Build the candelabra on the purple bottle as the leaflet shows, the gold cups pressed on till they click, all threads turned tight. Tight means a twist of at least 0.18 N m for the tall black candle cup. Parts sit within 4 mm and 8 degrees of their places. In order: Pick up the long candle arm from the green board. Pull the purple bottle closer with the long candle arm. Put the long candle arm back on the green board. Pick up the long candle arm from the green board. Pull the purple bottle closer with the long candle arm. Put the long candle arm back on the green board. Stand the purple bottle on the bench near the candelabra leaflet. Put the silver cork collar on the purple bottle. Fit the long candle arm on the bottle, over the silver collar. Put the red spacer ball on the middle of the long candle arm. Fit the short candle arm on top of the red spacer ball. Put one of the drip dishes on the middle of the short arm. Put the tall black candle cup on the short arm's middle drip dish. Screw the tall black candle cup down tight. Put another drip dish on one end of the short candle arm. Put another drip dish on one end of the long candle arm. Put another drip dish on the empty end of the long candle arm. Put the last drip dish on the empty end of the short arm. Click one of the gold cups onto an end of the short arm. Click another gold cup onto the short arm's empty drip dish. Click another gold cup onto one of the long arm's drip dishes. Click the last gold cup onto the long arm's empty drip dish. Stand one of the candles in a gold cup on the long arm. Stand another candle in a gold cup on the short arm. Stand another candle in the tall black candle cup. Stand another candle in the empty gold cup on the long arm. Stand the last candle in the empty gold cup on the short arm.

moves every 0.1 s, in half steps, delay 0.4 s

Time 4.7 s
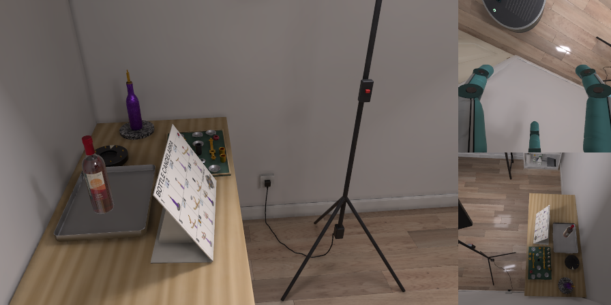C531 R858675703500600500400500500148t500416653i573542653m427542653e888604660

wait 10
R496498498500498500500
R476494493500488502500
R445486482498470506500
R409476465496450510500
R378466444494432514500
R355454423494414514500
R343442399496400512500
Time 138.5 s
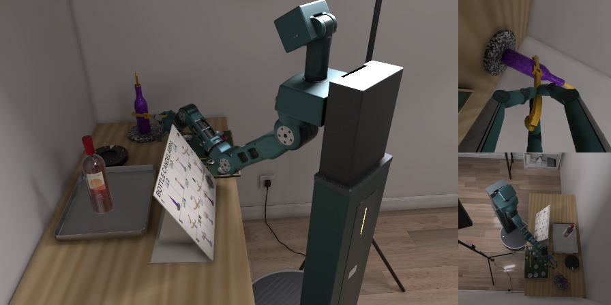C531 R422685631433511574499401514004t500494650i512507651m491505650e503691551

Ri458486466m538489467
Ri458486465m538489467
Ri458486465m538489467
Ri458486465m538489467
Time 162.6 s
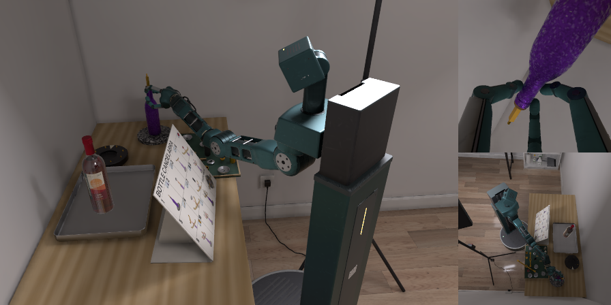C531 R407667655412502547453499412029t500469652i516509649m485509648e494682566

hold
hold
Rt500536484i482490487m518490487
hold
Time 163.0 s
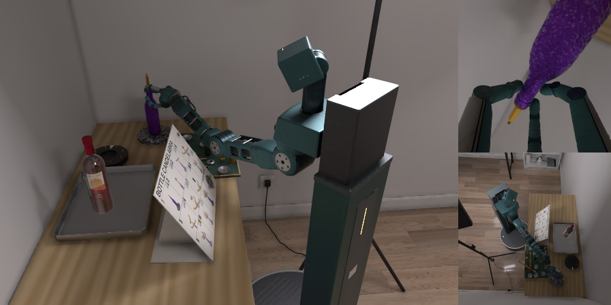C531 R407666656412503547453499412028t500469652i516509648m485509648e494682566

hold
R504482496
hold
hold
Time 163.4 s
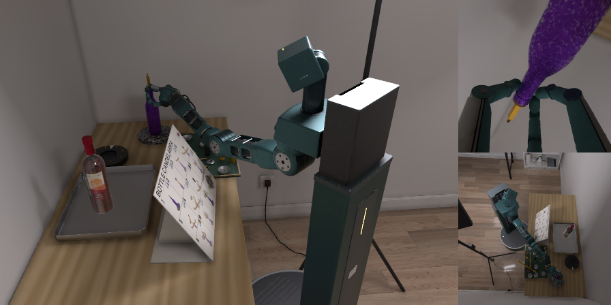C531 R407665655412502547453498412020t500465653i509505645m492505645e494681566

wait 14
R504478496
R504476496
R504472496
R504470496
R503466494
R505464493
R505462491
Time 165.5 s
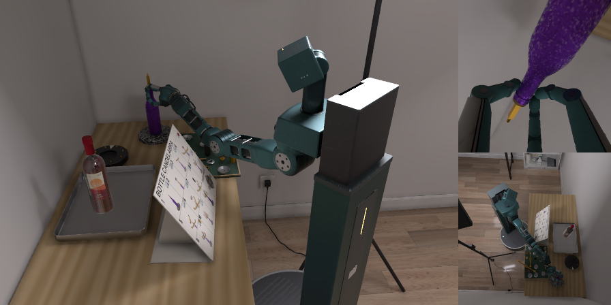C531 R407665656412502547453498412019t500464653i508504645m492504645e494681566

R505462491
Ri487492489m513492489
R505462493
R507464493508500501500
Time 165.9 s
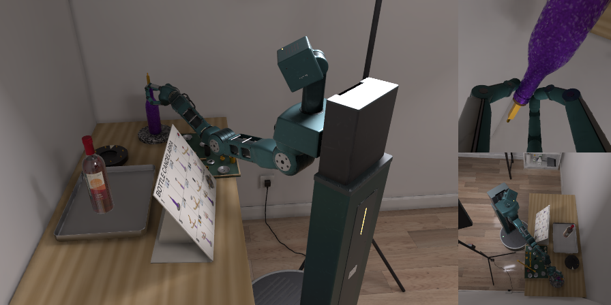C531 R407664656412503547453498412018t500464654i507504644m494504644e494680567

hold
hold
hold
hold
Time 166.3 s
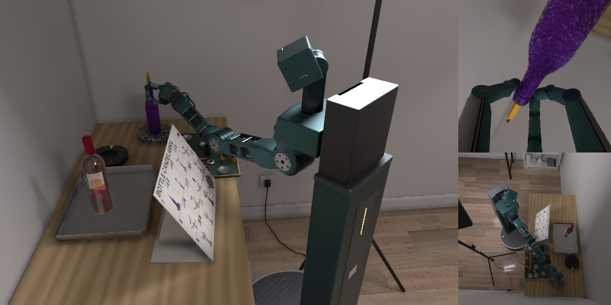C531 R407662656412503547453498412018t500464654i507504644m494504644e494679567

R505468484506496501500
R506462473506494503500
R509458463506490503500
R510458455506488503500
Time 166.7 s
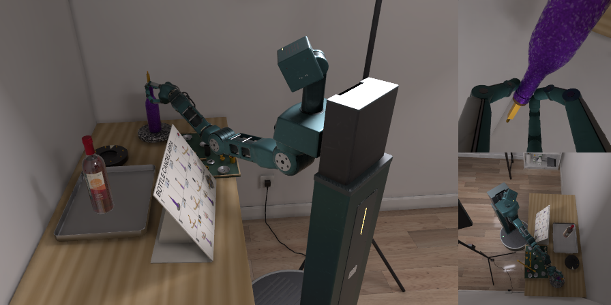C531 R407662656412502547453499412018t500464654i506504644m494504644e494679567

R510460455506486503500
R511466461506484501500
R511470471506482501500
R510470477506482503500
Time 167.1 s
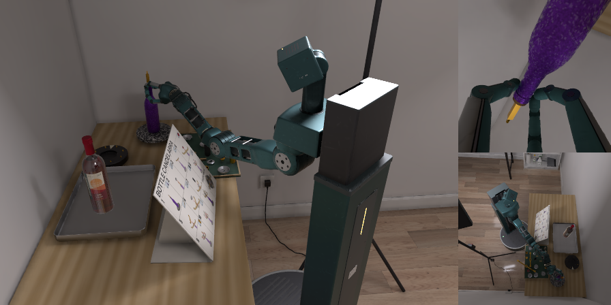C531 R407660651410502543457499410018t500464654i506504644m494504644e494683566

R510470473506482503500
R511472467506482503500
R513472461506482503500
R511472461506480503500
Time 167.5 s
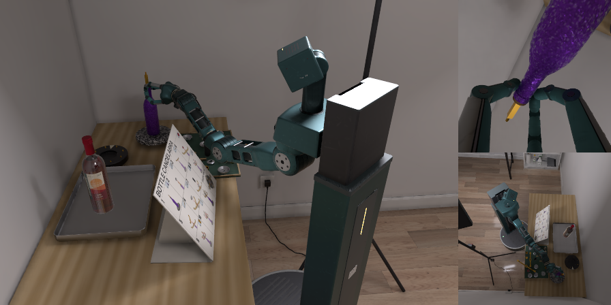C531 R408659645406502533467499405017t500464654i507504643m494503644e496688566

R510470459506480503500
R513474461504482502500
R513472461504482504500t500536483i487493492m512493492
R513474463506482503500
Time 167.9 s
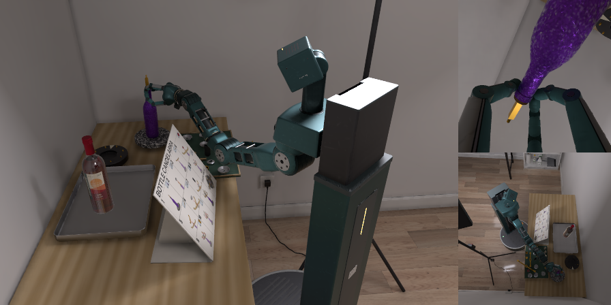C531 R408659639402501521479499402016t500465653i506504643m495503643e499691567

R511476465506484503500
R509476467504486502500
R509474471504488504500
R510474477504490504500t500535484i488493492m511494493
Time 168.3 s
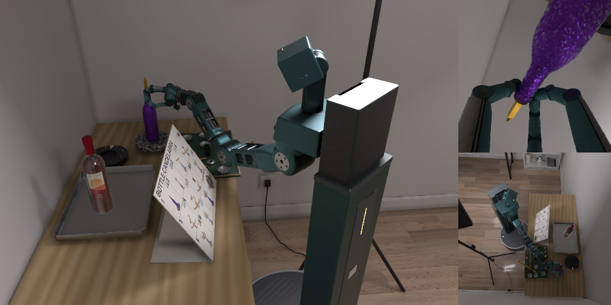C531 R409658632400501508492499400016t500465653i506504643m495503643e501693567

R509476485
hold
hold
hold
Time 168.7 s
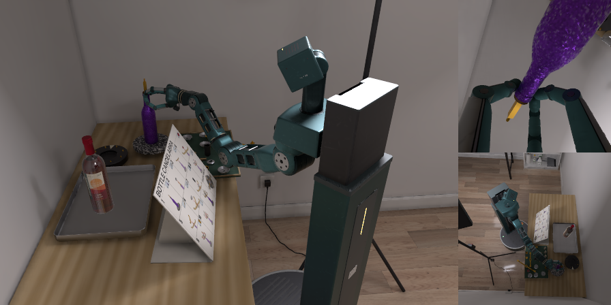C531 R410658626400501498502500400016t500465653i507504643m495503643e502695567

R509478483504492504500
R511478469504484504500
R512480457504476504500i489494492m510494493
R513482449504472504500
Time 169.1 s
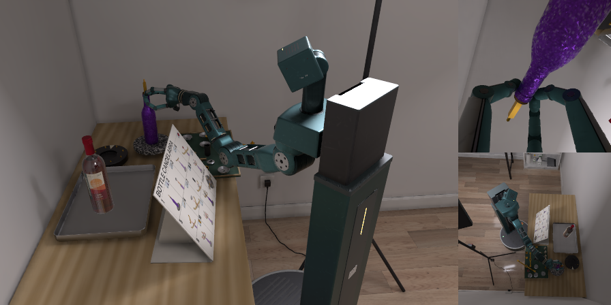C531 R410658626400502497503499400016t500465653i507504643m495503643e503695567

R515482442502468504500
R515484440502468502500
R513482445504470504500
R514482453504474504500
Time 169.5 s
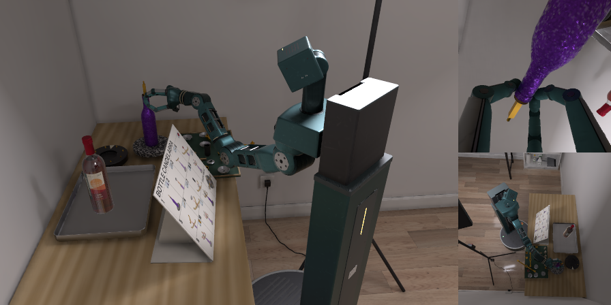C531 R411659620401501485515500401016t500465653i507504643m495503643e504696568

R511484467502482504500
R508488481502490504500
R505494491504494504500
R504500498
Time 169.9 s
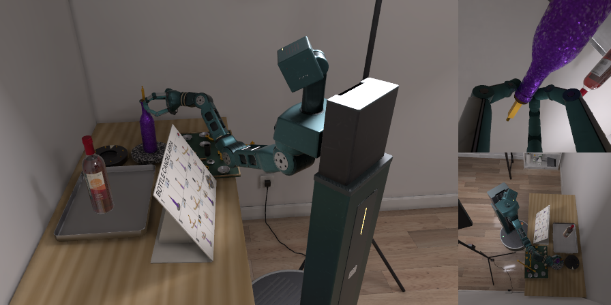C531 R413660609407501464536500407016t500465653i507504643m495503643e505696569

R504500500
R504498500
R506498499
hold
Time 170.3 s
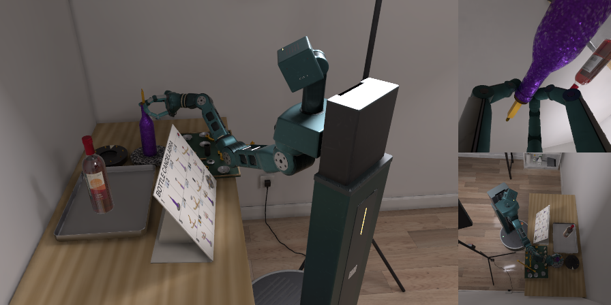C531 R413661606409501458542500409016t500465653i507504643m495503643e506696569

hold
R505504506498502500500t500527490i491495495m508496495
R503504508t500509497i497498498m503498498
R499504512t500499500i501500500m499500500
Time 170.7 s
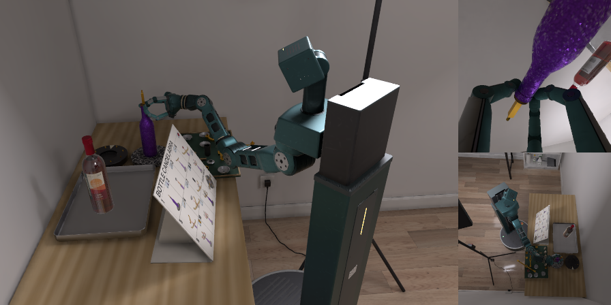C531 R413662606410501457543501410016t500465653i507504643m495503643e506697569

R497504516t500499500
R499506516t500499500i501501500m499501500
Rt500499500i501500500m499501500
Rt500496499i506503501m493504502
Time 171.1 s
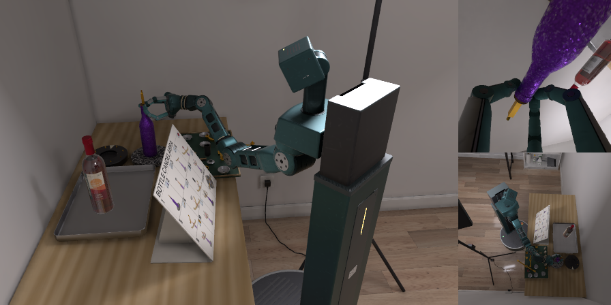C531 R413662606410500457543500410018t500464654i507504644m494503643e506697569

Rt500491499i519511504m476514506
Rt500487499i530517505m465520507
Rt500492499i532518504m474515505
Rt500498500i518510502m488507502
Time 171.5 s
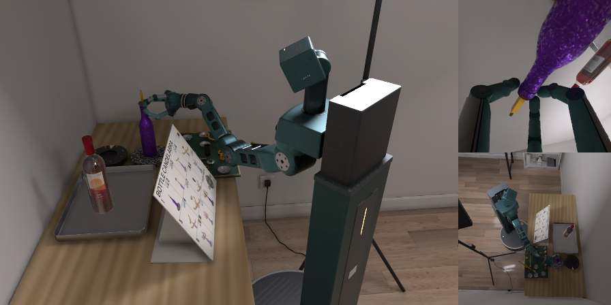C531 R413661607409499458542501409025t500462654i512507646m492505644e506695570

Rt500503500i502501501m498501501
R500500498i495497501
R500490500t500502500e500486500
R500478500e500474500
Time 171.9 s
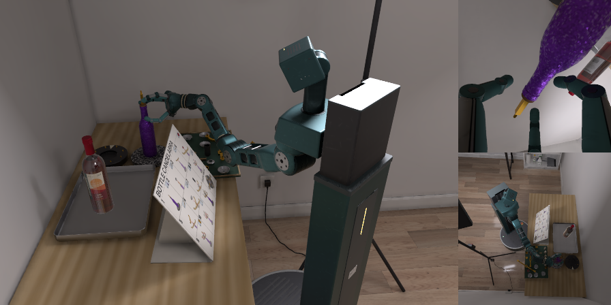C531 R413662609409499458542501409081t500450652i543525652m460523652e506695570

R500468500t500501500e500464500
R500462500e500460500
R500450500e500452502
R500444500e498446504
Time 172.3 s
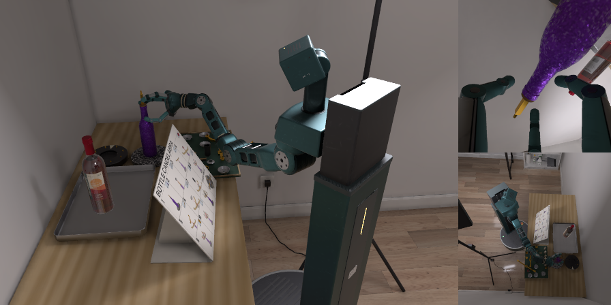C531 R413661608409500458542500409077t500453653i541524652m460523653e506694570

R500444500e498448502
R500452500e500452502
R500454500e500454502
R500456500e500456500
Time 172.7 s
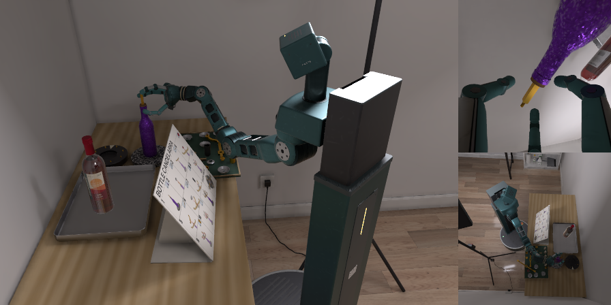C531 R413652608409500458542500409076t500454653i540523652m460523653e506686570

R500456500e500456500
R500454500e500454500
R500454500e500454500
R500452500e500452502
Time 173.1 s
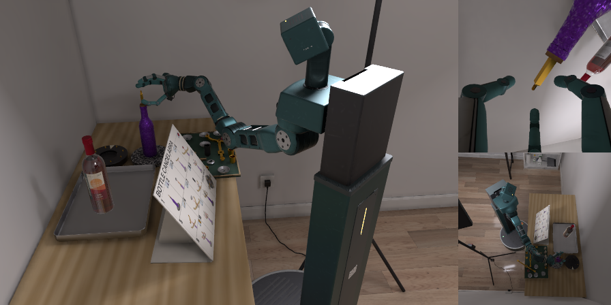C531 R413641608409500458542500409076t500454653i540523652m460523653e506676570

R500454500e500454502
R500456500e500456500
R500456500e500456500
R500456500e500454500
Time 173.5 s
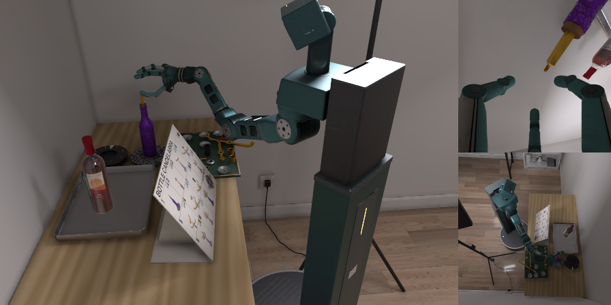C531 R413632608409500458542500409076t500454653i540523652m460523653e506666570

R500456500e500454500
R500454500e500454500
R500452500e500454500
R500454500e500454500
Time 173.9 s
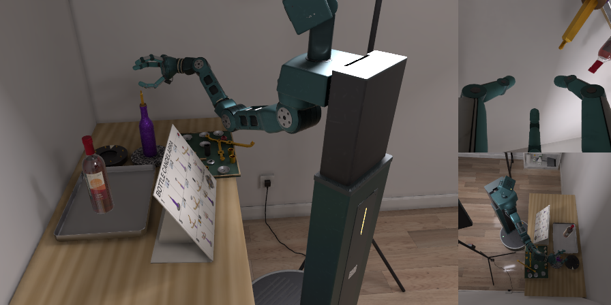C531 R413622608409500458542500409076t500454653i540523652m460523653e506657570

R500454500e500454500
R502456500e500456500
R502458500e500456500
R500462500e502458498
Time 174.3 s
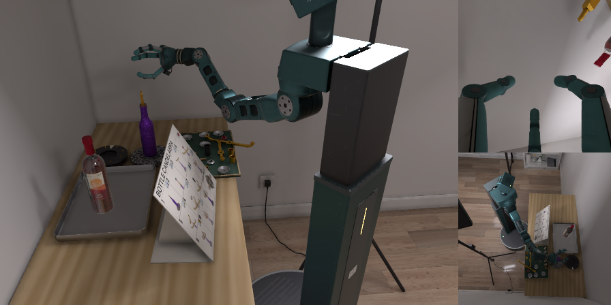C531 R413613608409500458542500409076t500454653i540523652m460523653e506647570

R500470500e502464498
R500480498
hold
hold
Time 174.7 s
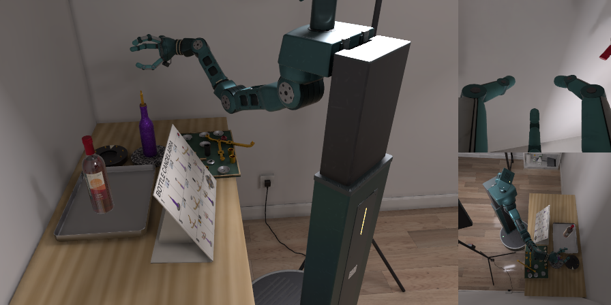C531 R413604608409500458542500409076t500454653i540523652m460523653e506638570

hold
hold
R496490500488500501500t500505500i496498500m504498500
R492484501474500502500t500510500i491495500m509495500
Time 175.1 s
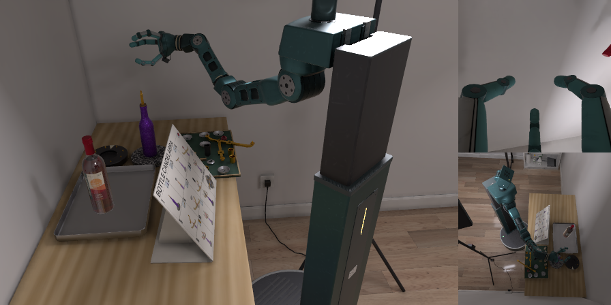C531 R413601608409500458542500409076t500454653i540523652m460523653e506633570

R488476501460500504500t500512500i490494500m510494500
R484472503452500506500t500504500i496498500m504498500
R481464510440502507500t500509498i489494497m511494497
R479464516428504508500t500503500i498499500m502499500
R478464524422508507500t500505499i495497499m505497499
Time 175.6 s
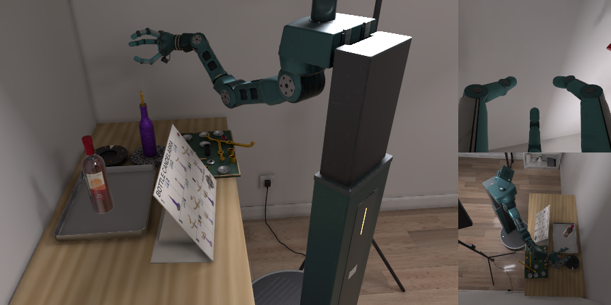C531 R412599608409496458542493410068t500458653i537521653m463521653e505633570

R479466530420508507500t500515495i482490493m518490493
R479470536422510509500t500503499i496498499m504498499
R480480542422512509500t500495502i505503502m495503502
R482486548420514507500i510506504
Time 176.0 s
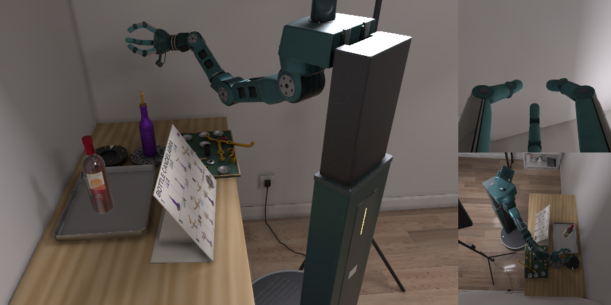C531 R408592610410475465542459419046t500469652i527516651m473515651e503630570

R484492550420516507500
R486502549422520509500
R488510549422520509500
R492518549422522509500
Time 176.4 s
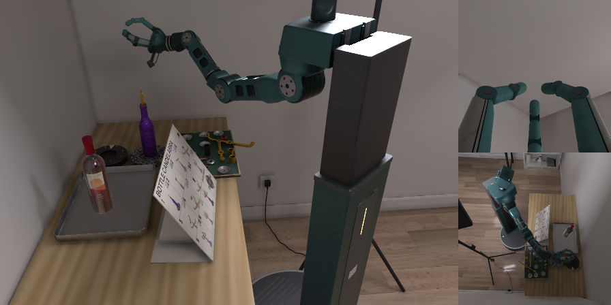C531 R404586618410457491541424450035t500473651i522512650m479512650e500627569

R494526549422524509500
R498534544424526509500
R502538540424526509500
R505546532424528509500
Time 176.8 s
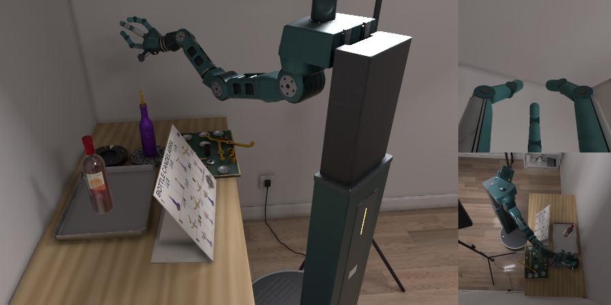C531 R401586629414457527543410493046t500468653i527516652m473516652e497624568

R508550525424530509500
R512554519426532509500
R513558513428534508500
R514560503428536508500
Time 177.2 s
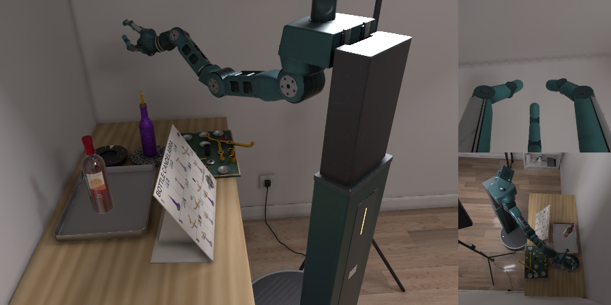C531 R401593640424476561551420532046t500468653i527516652m473516652e495620567

R517560492428536508500
R519560484431538510500
R518558476431540510500
R517554466433542510500
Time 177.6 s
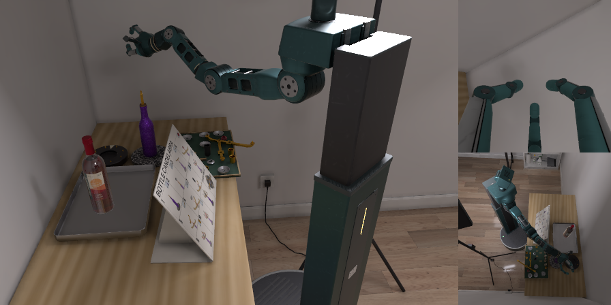C531 R403605645441510580565447554047t500468653i527516652m473516652e492617565

R518552458433544510500
R516548450433546510500
R513542447435548510500
R509538439437548510500
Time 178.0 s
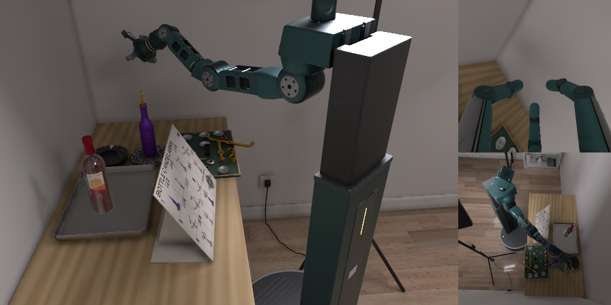C531 R407618642461547579583480553047t500468653i527516652m473516652e489613564

R506532435439550512500
R500524436443548511500
R497516440449546511500
R496508450459538508500
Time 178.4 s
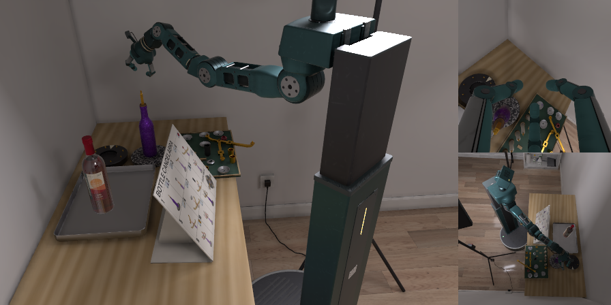C531 R411629632479578559596506526047t500468653i527516652m473516652e487609562

R496506458466530507500
R495504468474524506500
R496502474480520504500
R497500486
